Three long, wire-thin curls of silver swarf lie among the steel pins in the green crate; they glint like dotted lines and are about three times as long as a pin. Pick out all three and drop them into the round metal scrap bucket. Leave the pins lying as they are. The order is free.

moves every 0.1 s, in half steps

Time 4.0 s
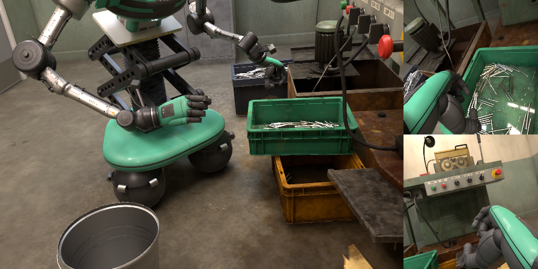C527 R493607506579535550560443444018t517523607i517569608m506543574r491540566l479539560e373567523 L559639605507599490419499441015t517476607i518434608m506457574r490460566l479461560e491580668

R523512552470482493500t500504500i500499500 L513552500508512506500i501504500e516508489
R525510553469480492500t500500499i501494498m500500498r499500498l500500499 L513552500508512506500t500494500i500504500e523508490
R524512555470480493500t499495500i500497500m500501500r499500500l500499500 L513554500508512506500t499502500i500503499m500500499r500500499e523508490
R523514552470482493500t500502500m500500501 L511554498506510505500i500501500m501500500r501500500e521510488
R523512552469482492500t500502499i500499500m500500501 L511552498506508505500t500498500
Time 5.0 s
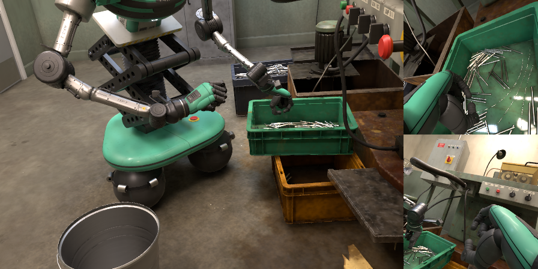C527 R506615534569553549559419506010t518529606i518564607m506544574r490540566l478540560e385576523 L564668605498600499412498453003t518467606i519441607m506457574r490460566l479461560e500585660

R524512555469480492500 L500552500
R523512552469480492500 L500550500e513506482
R523512552470482493500 L500546500i500499500
R522512554470482493500 L503542500
R524510555470482493500 L498538499
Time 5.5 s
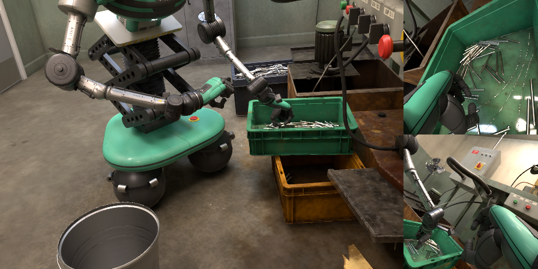C527 R512619549565562544549421538010t518529606i518564607m506544574r490540566l478540560e393578522 L564681605498600499412498453005t518467607i518439608m506457574r490460566l478461560e502587654

R524510555469482492500 L498532499
R524510555469482492500 L500530500
R522512554470482493500 L502526501
R523512552470482493500 L500522500
R522512551470482493500 L500516500
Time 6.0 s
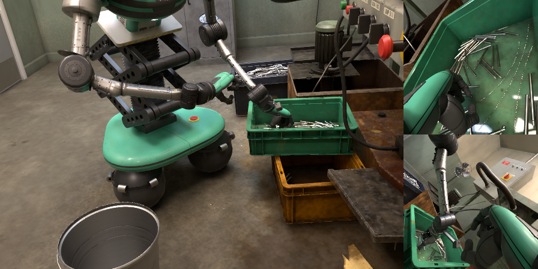C527 R519622563563569536535433566010t518529606i518565607m506544574r490540566l478540560e402579520 L564689605498600499412498453005t518467607i518438608m506457574r490460566l478461560e503589650

R520510547472484494500 L500512500
R516508542476488495500 L500510500
R512506531482490497500
R509504522490492497500
R506502509494496498500
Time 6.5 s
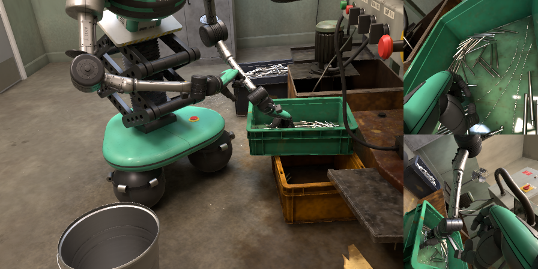C527 R522624571563572531525444579010t518529606i518565607m506544574r490540566l478540560e410579517 L564690605498600499412498453005t518467607i518438608m506457574r490460566l478461560e504589648

R500500503
hold
hold
L501506498
L501514496
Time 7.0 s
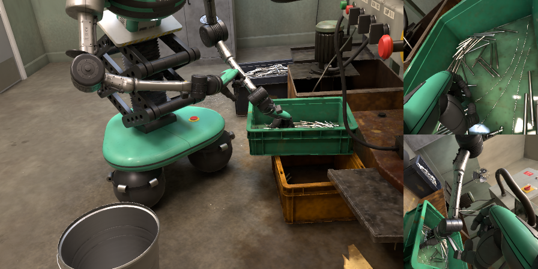C527 R522624571563572530525444579010t518529606i518565607m506544574r490540566l478540560e411579517 L564691605498600499412498453005t518467607i518438608m506457574r490460566l478461560e504589648

L501518496
L500518497
L500514500
L500510500
hold
